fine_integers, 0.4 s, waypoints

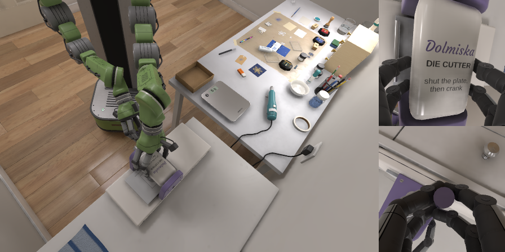R 661 232 54, 73 40 -55, -67 56 -48, 0, tips 22 -3 145, 18 7 146, -18 -7 139, -18 -15 148. L 783 279 107, 39 -3 -92, 74 -58 33, 72, tips 18 42 146, 18 -46 146, -18 -51 146, -18 34 145. Camera 1012 311 771, -50 14 -86, 4 99 14
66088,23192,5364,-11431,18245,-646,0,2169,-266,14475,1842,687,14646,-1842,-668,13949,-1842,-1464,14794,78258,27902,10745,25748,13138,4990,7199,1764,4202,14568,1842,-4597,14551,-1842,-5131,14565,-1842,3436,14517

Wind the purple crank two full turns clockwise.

64076,24902,8900,-10954,19441,1363,0,1814,2056,12899,1842,-3127,11745,-1842,-2913,12185,-1842,3199,11645,78507,27525,9451,25140,13686,4711,5735,1864,2568,14437,1842,-959,13973,-1842,-1235,14065,-1842,902,13913
